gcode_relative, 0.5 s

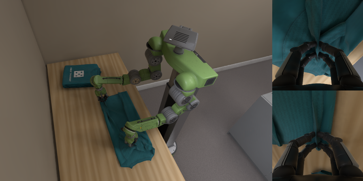R 472 -266 830, -17 0 -99, 99 -1 -17, 0, tips 19 -12 147, 18 4 147, -18 6 147, -18 -9 147. L 382 206 842, -14 -7 -99, -87 -46 16, 0, tips 18 6 147, 18 -9 146, -18 -8 147, -18 7 147. Base. Camera 682 754 2100, -31 -60 -74, -92 37 8

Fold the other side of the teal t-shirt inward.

T1 G91 G1 X-0.8 Y-0.5 Z0.3 A0.3 B-1.8 C0.0 S0.0
T2 G91 G1 X-4.9 Y-0.5 Z-0.7 A1.0 B-2.0 C-0.1 S0.0
